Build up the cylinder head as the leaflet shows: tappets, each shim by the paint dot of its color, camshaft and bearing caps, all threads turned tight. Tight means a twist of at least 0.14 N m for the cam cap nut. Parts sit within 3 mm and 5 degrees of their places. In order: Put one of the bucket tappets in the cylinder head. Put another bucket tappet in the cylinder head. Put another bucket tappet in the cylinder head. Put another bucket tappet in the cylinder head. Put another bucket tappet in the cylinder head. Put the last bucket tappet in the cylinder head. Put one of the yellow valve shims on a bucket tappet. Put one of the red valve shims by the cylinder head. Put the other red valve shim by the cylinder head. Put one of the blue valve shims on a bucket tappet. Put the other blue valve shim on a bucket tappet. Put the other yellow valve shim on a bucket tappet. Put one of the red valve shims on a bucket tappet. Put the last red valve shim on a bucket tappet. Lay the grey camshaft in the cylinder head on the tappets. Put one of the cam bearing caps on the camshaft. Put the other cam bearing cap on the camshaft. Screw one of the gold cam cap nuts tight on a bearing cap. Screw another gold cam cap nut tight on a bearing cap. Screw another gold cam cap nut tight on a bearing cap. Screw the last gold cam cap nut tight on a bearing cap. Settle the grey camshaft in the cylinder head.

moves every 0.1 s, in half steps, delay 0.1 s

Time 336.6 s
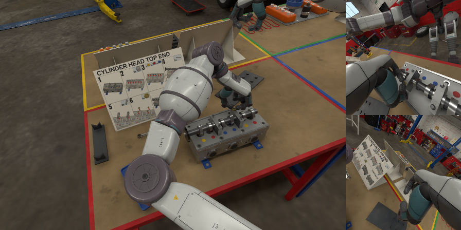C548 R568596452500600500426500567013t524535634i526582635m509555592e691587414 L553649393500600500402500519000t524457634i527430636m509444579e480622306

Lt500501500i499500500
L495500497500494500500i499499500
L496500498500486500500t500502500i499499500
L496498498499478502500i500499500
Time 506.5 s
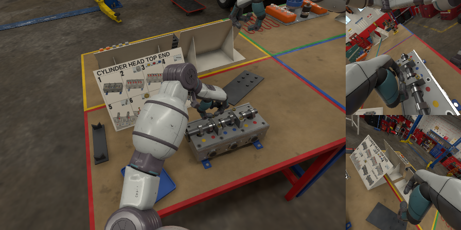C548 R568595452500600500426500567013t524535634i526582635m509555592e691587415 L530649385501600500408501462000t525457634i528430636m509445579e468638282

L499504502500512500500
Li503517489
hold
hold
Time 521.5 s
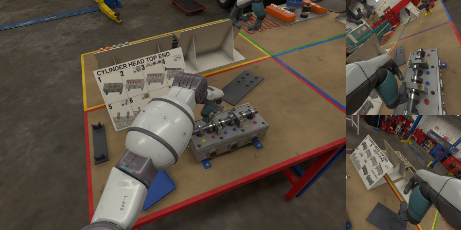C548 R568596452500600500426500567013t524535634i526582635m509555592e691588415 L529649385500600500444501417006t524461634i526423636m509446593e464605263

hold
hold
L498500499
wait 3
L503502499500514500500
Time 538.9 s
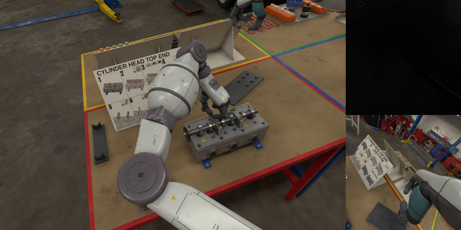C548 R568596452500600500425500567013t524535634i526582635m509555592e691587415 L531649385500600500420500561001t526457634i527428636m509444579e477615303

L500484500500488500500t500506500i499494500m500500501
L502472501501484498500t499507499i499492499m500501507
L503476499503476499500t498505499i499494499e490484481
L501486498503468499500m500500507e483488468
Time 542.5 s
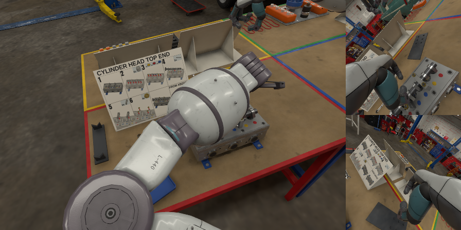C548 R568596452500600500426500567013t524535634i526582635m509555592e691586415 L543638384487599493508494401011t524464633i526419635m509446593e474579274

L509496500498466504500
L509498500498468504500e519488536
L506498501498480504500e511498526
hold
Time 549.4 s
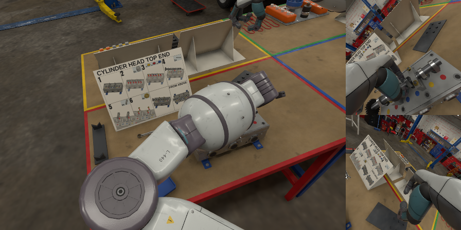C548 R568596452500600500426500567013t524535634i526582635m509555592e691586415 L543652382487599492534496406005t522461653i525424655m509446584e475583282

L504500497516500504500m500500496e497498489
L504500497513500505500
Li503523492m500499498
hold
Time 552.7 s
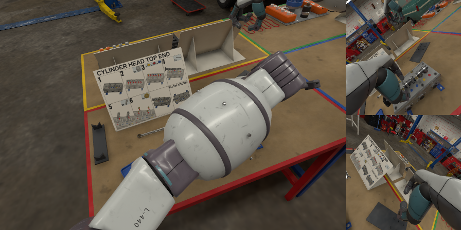C548 R568596452500600500426500567013t524535634i526582635m509555592e691586415 L550620362499600501516501401024t521473654i522412655m509446593e469581258

hold
hold
hold
hold
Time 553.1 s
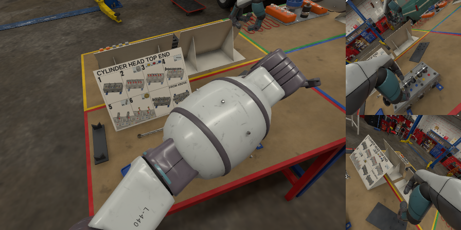C548 R568596452500600500426500567013t524535634i526582635m509555592e691586415 L550620362500600500516500401024t521473654i522412655m509446593e469581258

hold
hold
hold
hold
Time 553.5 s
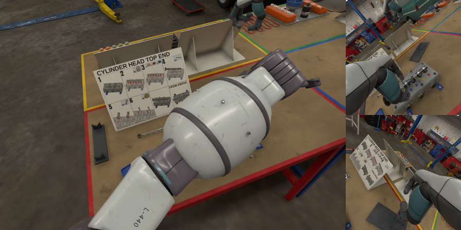C548 R568596452500600500426500567013t524535634i526582635m509555592e691586415 L550620362500600500516500401024t521473654i522412655m509446593e469581258

hold
hold
hold
hold
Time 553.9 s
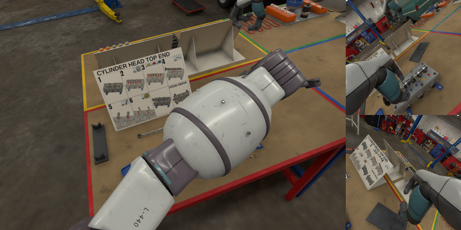C548 R568596452500600500426500567013t524535634i526582635m509555592e691586415 L550620362500600500516500401024t521473654i522412655m509446593e469581258

done
